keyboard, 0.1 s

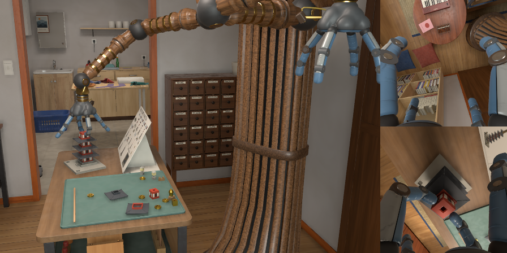R -554 542 1914, -3 100 3, 57 4 -82, 44, tips 0 -32 163, 132 0 169, 0 32 162, -138 0 164. L 393 114 1006, 0 100 0, -72 0 70, 195, tips 0 110 179, 110 0 179, 0 -110 179, -110 0 179. Base. Camera 721, 0 25 97, 100 -1 0

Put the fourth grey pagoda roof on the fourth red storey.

R> d3 r8 s4 x1 ring -5 0 -4
